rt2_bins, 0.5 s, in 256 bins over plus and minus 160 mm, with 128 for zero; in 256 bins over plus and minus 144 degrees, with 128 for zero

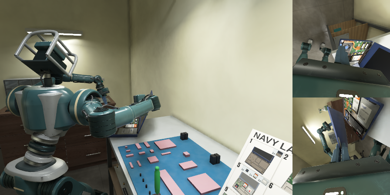R 228 -370 227, 55 77 -31, -23 -21 -95, 5. L 576 16 137, 0 -34 -94, 28 -91 32, 0. Base. Camera -634 -749 490, 93 31 -21, 32 -95 -1

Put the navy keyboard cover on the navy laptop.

0 128 128 128 128 128 128 255 147 87 85 125 128 131 254 128 128 128
